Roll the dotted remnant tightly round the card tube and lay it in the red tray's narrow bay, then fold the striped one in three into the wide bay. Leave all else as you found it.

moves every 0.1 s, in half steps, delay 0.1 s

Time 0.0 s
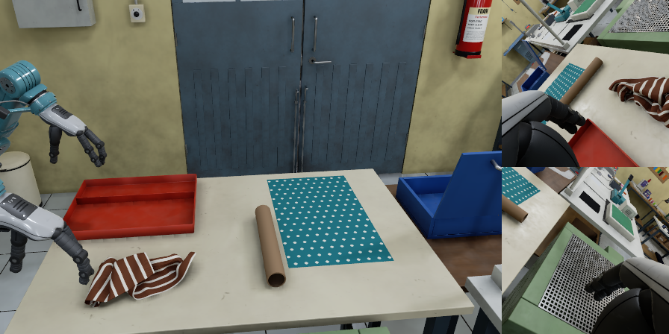C528 R420612378500600500599500487096t515488623i521606624m504606625e377577311 L392616481500600500401500513096t515512623i521394624m504394625e320615509

hold
B499501500
B498504498
B495508497
B493512495
B490516494
B488520492
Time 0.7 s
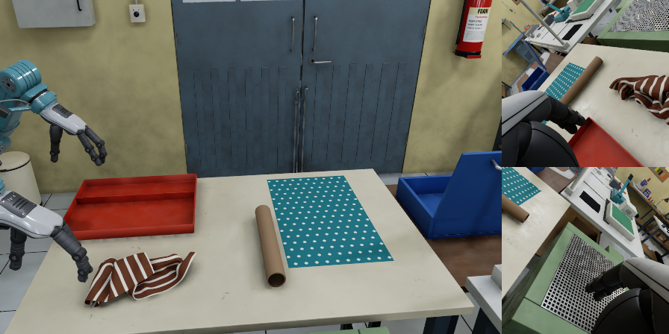C528 R418612381500600500599500486096t515488623i521606624m504606625e374577315 L391616484500600500401500514096t515512623i521394624m504394625e319615514

B486524491
B484528489
B482531488
B480535486
B478538485
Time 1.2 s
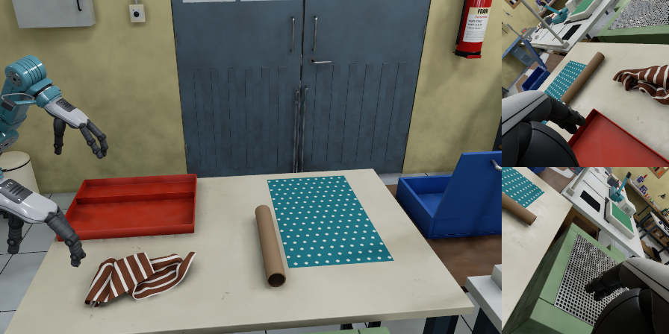C528 R412612392500600500598500482096t515488623i521606624m504606625e364577329 L389616496500600500402500518096t515512623i521394624m504394625e318615530

B476541484
B474544483
B473547482
B471550481
B470552479
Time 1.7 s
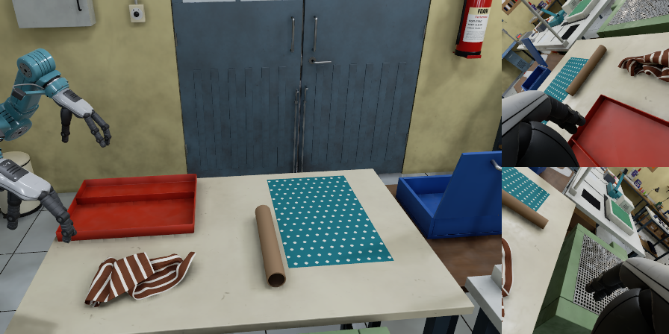C528 R402612410500600500597500476096t515488623i521606624m504606625e350577351 L386616515500600500403500524096t515512623i521394624m504394625e318615555

B469554478
B468556478
B466558478
B465560477
B465562476
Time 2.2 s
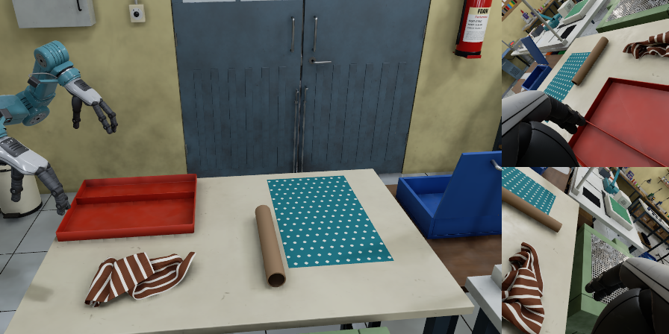C528 R391612434500600500595500468096t515488623i521606624m504606625e334577380 L384616540500600500405500532096t515512623i521394624m504394625e319615586

B465563475
B464563475
B464563475
B464564475
B463564475
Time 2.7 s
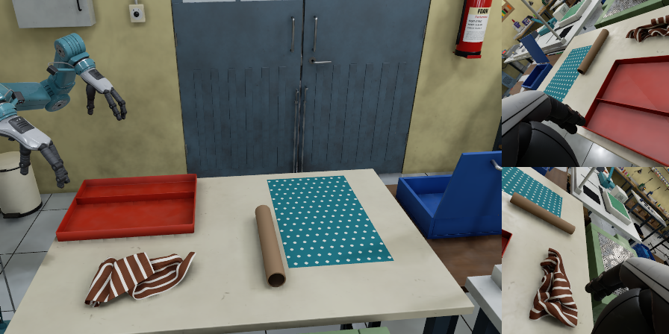C528 R381612462500600500591500459096t515488623i521606624m504606625e319577414 L384616568500600500409500541096t515512623i521394624m504394625e325615620

B463564475
B464563476
B464563476
B464562476
B465561476
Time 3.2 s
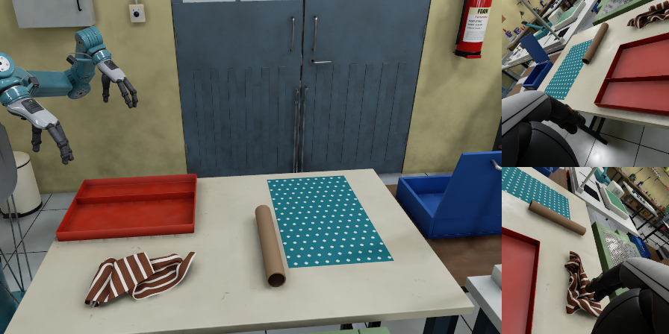C528 R374612491500600500587500450096t515488623i521606624m504606625e308577449 L387616597500600500413500550096t515512623i521394624m504394625e333615654

B466559477
B467557478
B469555478
B470554479
B471551480
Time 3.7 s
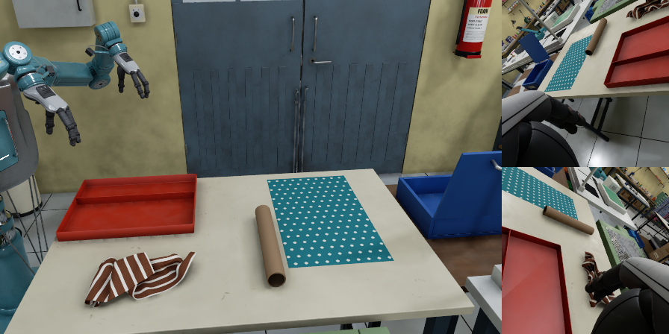C528 R370612518500600500582500443096t515488623i521606624m504606625e301577481 L392616622500600500418500557096t515512623i521394624m504394625e343615683

B472548481
B473546482
B475543483
B477540485
B479536486
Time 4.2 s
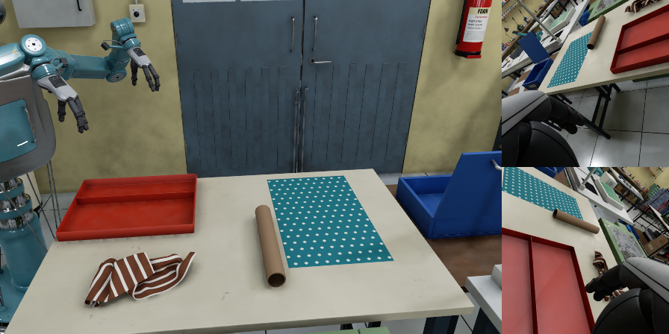C528 R369612540500600500578500437096t515488623i521606624m504606625e297577507 L398616642500600500422500563096t515512623i521394624m504394625e353615706

B481533487
B483529488
B484525490
B487522492
B489518493
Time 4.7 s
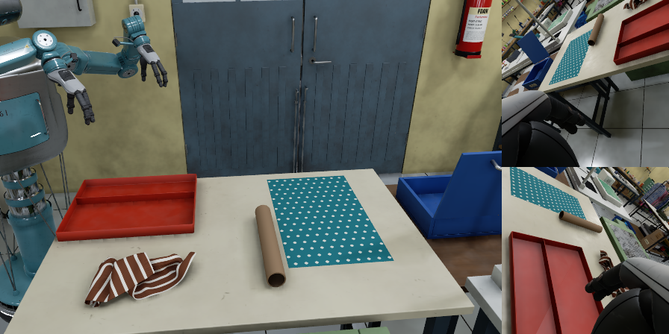C528 R369612554500600500575500434096t515488623i521606624m504606625e295577524 L403616655500600500425500566096t515512623i521394624m504394625e360615720

B492514494
B494510496
B496507497
hold
B501502499
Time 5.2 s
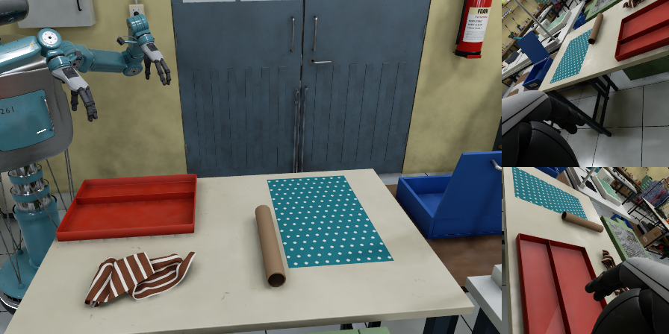C528 R369612559500600500574500432096t515488623i521606624m504606625e295577529 L405616659500600500426500568096t515512623i521394624m504394625e363615724

B503505498
B505510496
B506515494
B508518492
B510522490
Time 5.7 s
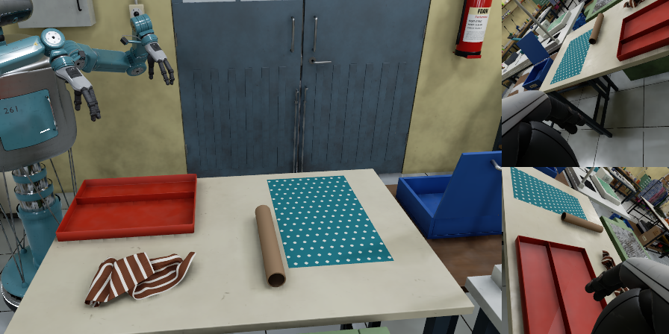C528 R373612560500600500573500431096t515488623i521606624m504606625e299577531 L410616659500600500427500569096t515512623i521394624m504394625e370615725

B513526489
B514530487
B516533485
B518536484
B519539483
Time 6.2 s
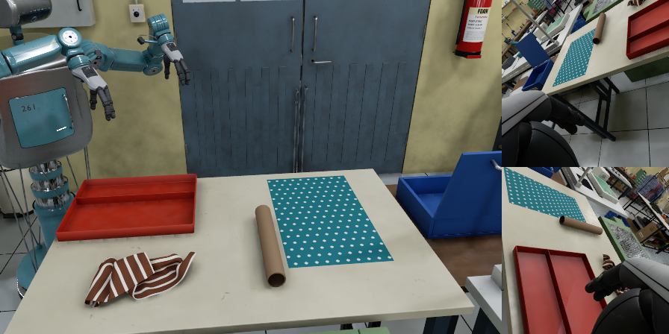C528 R386612561500600500569500428096t515488623i521606624m504606625e312577536 L428616658500600500431500572096t515512623i521394624m504394625e393615726

B521543481
B523546480
B524549479
B525551477
B526553476
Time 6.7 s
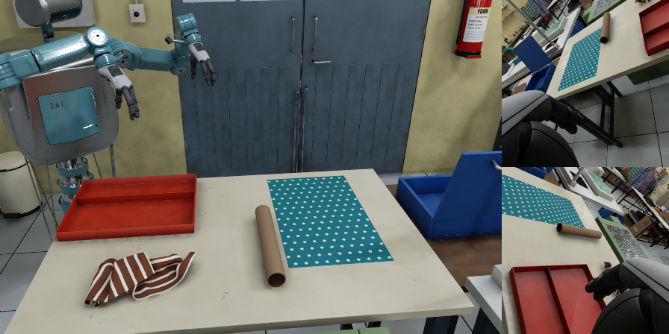C528 R406612561500600500564500423096t515488623i521606624m504606625e331577543 L455616656500600500437500577096t515512623i521394624m504394625e427615725

B528556475
B529558474
B530560473
B531561473
B531563472
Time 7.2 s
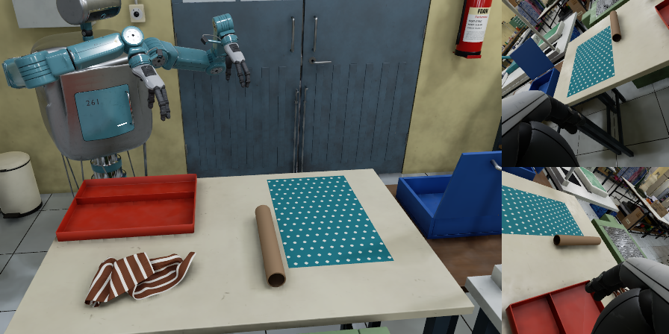C528 R432612560500600500556500417096t515488623i521606624m504606625e355577549 L490616648500600500445500583096t515512623i521394624m504394625e469615721

B532564472
B533565471
B533565471
B533566471
B533566471
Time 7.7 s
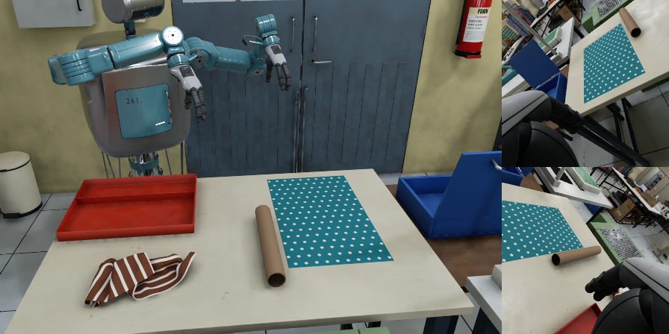C528 R460612555500600500546500411096t515488623i521606624m504606625e383577552 L528616637500600500454500589096t515512623i521394624m504394625e516615711

B533566470
B533566470
B533565471
B532564472
B532563472
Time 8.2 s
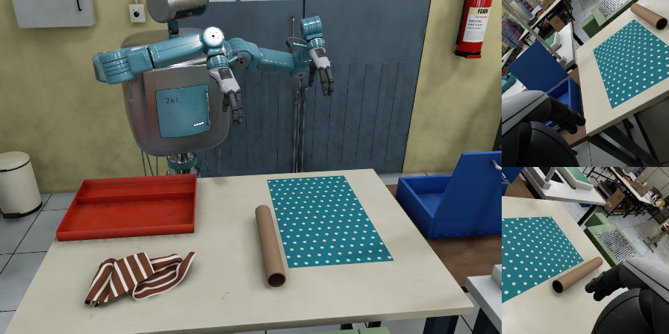C528 R489612547500600500536500407096t515488623i521606624m504606625e412577553 L566616620500600500464500593096t515512623i521394624m504394625e561615695

B531562472
B530561473
B529559474
B529557475
B528555475
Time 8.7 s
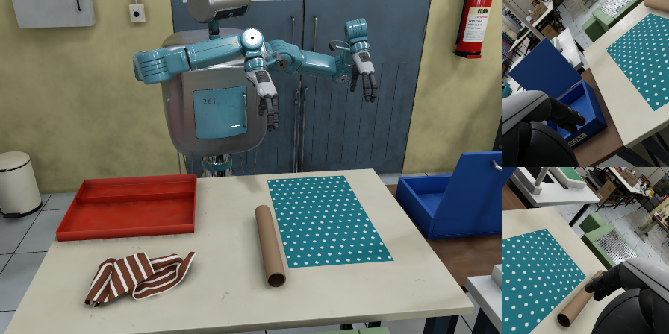C528 R514612536500600500526500403096t515488623i521606624m504606625e438577551 L598616602500600500474500597096t515512623i521394624m504394625e601615677

B526553476
B524550478
B523547479
B522544480
B520541482
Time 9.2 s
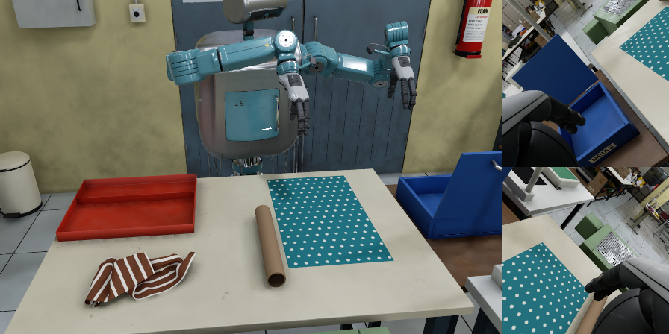C528 R534612526500600500517500401096t515488623i521606624m504606625e459577547 L623616583500600500483500599096t515512623i521394624m504394625e632615658

B518538484
B517535485
B515531486
B514528488
B512524489
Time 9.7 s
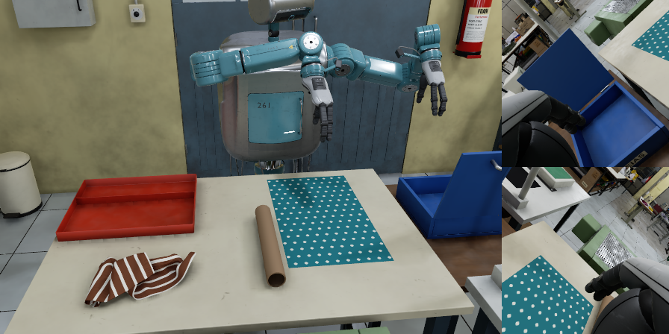C528 R547613517500600500511500401096t515488623i521606624m504606625e473577543 L640616569500600500489500599096t515512623i521394624m504394625e652615645

B509520491
B507516493
B506512495
B504508496
hold
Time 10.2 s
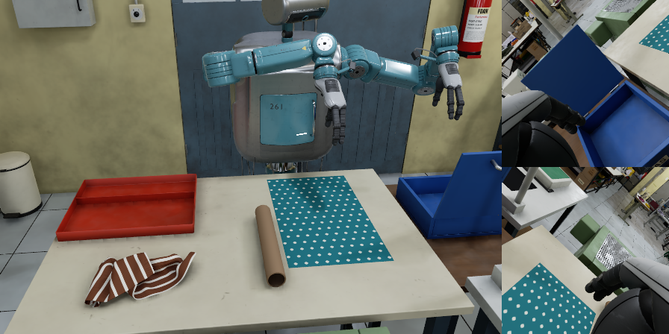C528 R554612513500600500508500400096t515488623i521606624m504606625e479577541 L648616563500600500492500600096t515512623i521394624m504394625e661615638

hold
hold
E490502
E465507
E432514
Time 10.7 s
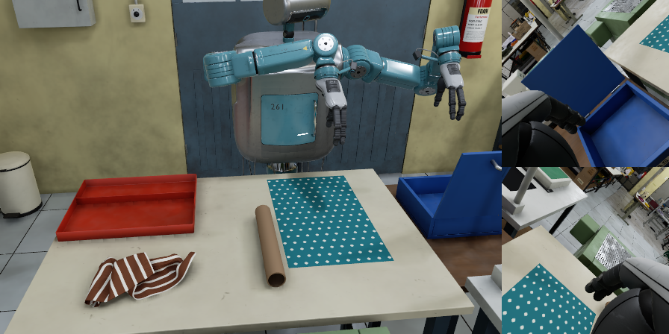C528 R554612513500600500508500400096t515488623i521606624m504606625e479577541 L648616562500600500492500600096t515512623i521394624m504394625e661615638

E402520
E387523
E389522
E410518
E444511
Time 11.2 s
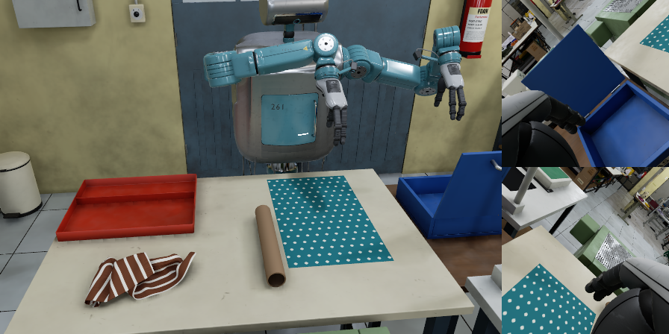C528 R554612513500600500508500400096t515488623i521606624m504606625e479577541 L648616562500600500492500600096t515512623i521394624m504394625e661615638

hold
hold
hold
hold
hold
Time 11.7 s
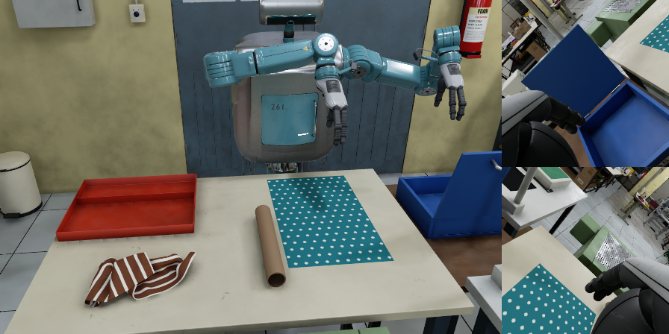C528 R554612513500600500508500400096t515488623i521606624m504606625e479577541 L648616562500600500492500600096t515512623i521394624m504394625e661615638

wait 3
L498502496
L494506492500500502500
L490508488500502504500e500508490
L488510482498502506500e500512486
L486512478498502506500e500512482
L480514476498502506500e500510482
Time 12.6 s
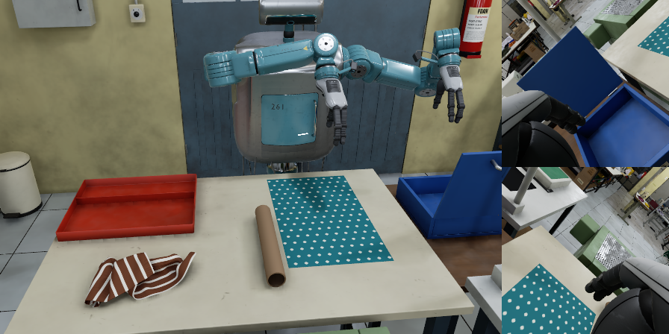C528 R554613513500600500508500400096t515488623i521606624m504606625e479577541 L646618559497600499493500600096t515512623i521394624m504394625e661617636

L476514472498504506500e500510478
L471516468498504506500e500512474
L469516465498504508500e500510472
L463518465498506508500e497512468
L459518463498508508500e497512464
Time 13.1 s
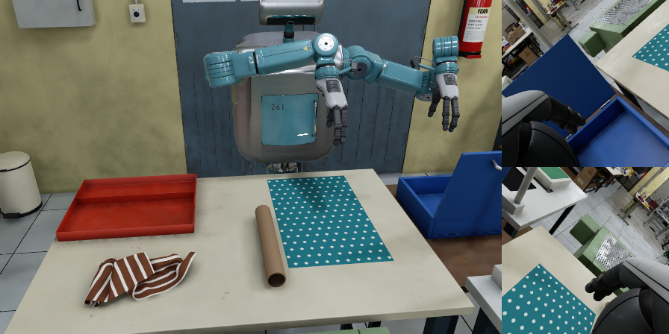C528 R554612513500600500508500400096t515488623i521606624m504606625e479577541 L638622551491600499496501600096t515512623i521394624m504394625e661619629

L455516461498508506500e497510462
L451516459498506506500e497506460
L447516459498508506500e497504460
L445516461498510506500e495506458
L445516463498510504500e495500458
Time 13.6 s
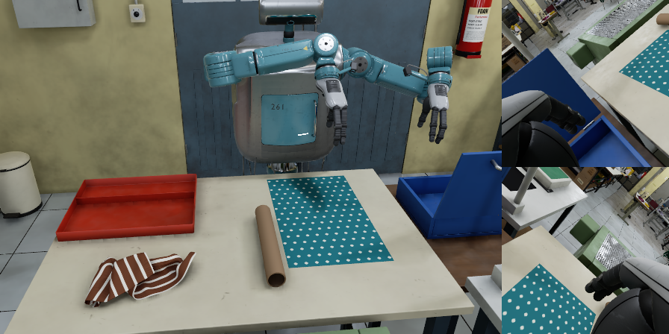C528 R554612513500600500508500400096t515488623i521606624m504606625e479577541 L625626541485599499504502600096t515512623i521394624m504394625e660620618

L443514465498508502500
L443514467500508500500e497492458
L444514471500510500500e495488458
L448516473498510500500e495484462
L450516477498508498500e497482466
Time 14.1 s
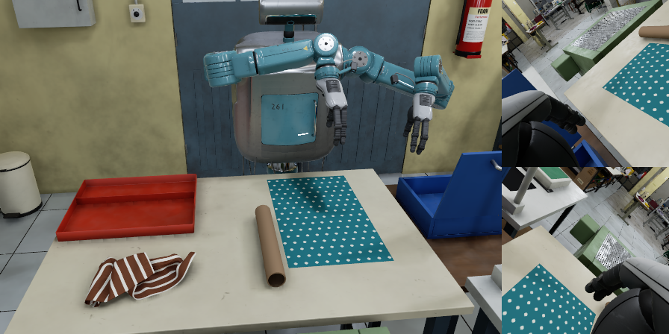C528 R554612513500600500508500400096t515488623i521606624m504606625e479577541 L611630532485599499512502599096t515512623i521394624m504394625e659617607

L454516479500508496500e497480466
L458516483500508496500e497476468
L464516485500506494500e498476472
L468516489500506494500e498476476
L472514488500504494500e498474476
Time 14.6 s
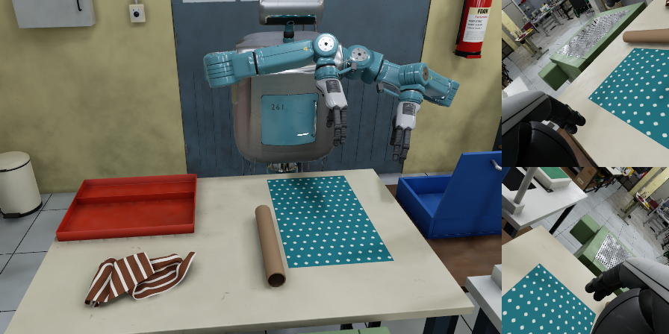C528 R554612513500600500508500400096t515488623i521606624m504606625e479576541 L600634527489599500518502598096t515512623i521394624m504394625e658611598

L478516492500504494500e500476482
L484516492500504494500e500478486
L488514494500504494500e500476488
L490512496500502494500e500478488
L494512496500500494500e500480490
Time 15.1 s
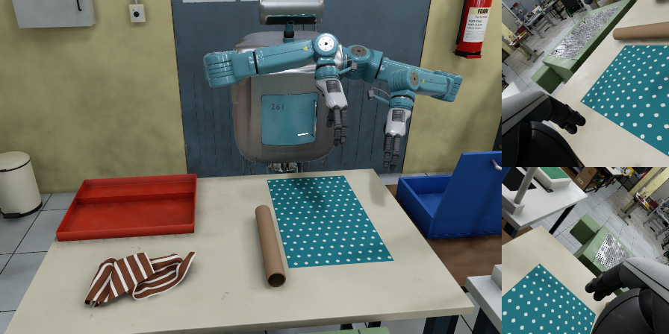C528 R554612513500600500508500400096t515488623i521606624m504606625e479577541 L595638525495600500522501598096t515512623i521394624m504394625e658605594

L496510496498500494500e500486494
L498508498e498486496
L498506500500502496500e500488496
L500504498e500490496
hold
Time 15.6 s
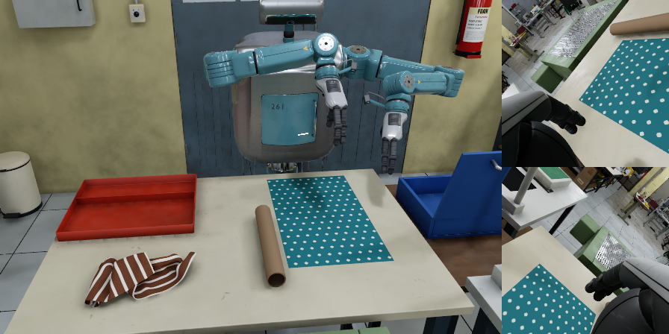C528 R554613513500600500508500400096t515488623i521606624m504606625e479577541 L594640524500600500523500597096t515512623i521394624m504394625e658602592

hold
hold
R492506494498492502500t500504501i500496501m500496500
R482516486496482504500t500510501i500490501m500490500
R466528475492468506500t500511501i500488501m500488500
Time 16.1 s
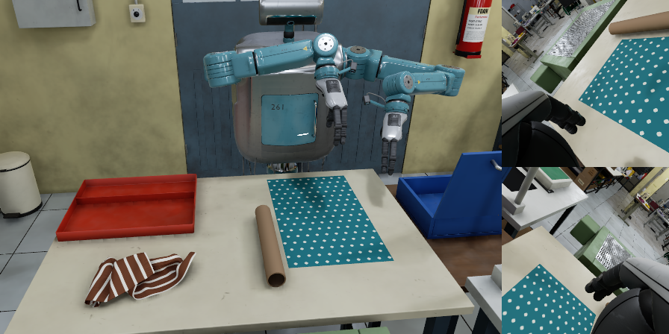C528 R552613512499600499512499401096t515490624i521603625m504604625e476578541 L595640524500600500523500597096t515512623i521394624m504394625e658602592

R453536467488456508500t500506500i500495500m500489500
R447542461488448510500t500505500i500496500m500495500
R445544459486444512500m500499500
R443544457486444512500t500513501i500491501m500497500e414530509
R441544459486444512500t500501500i500501500m500499500e420530513
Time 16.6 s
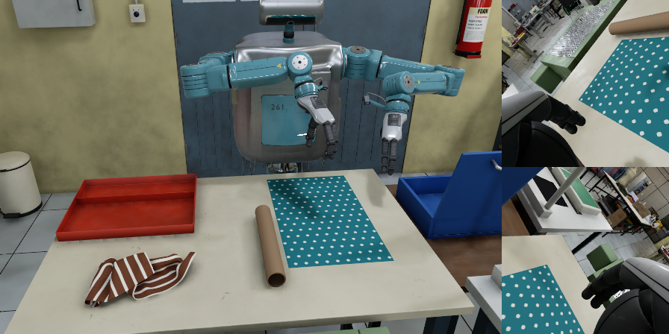C528 R540623502493599486553492416077t515501624i521593626m504593625e455586540 L594640524500600500523500597096t515512623i521394624m504394625e658601592

R441544459486444512500t500508500i500496500m500496500e424530517
R441546459486442512500t500496499i500502499m500501500e432530519 L500502500
R441546457486442510500m500501500e440526521
R441546457486444510500t500495500m500501500
R439544457486444512500
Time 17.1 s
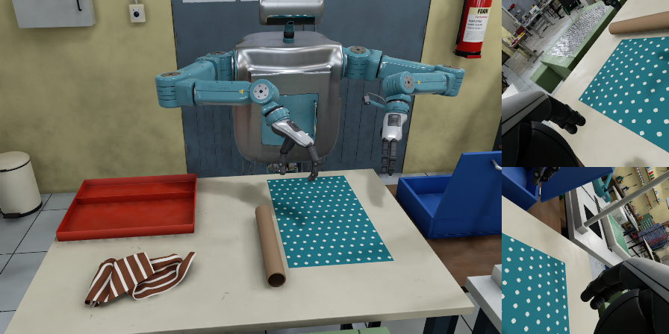C528 R524635491494595471588491454072t515504624i521591625m504592625e439593545 L594640524500600500523500597096t515512623i521394624m504394625e658601592

R439546459486444512500
R443544459484444512500
R447540461486448510500
R460530471490460508500
R476520482492474506500
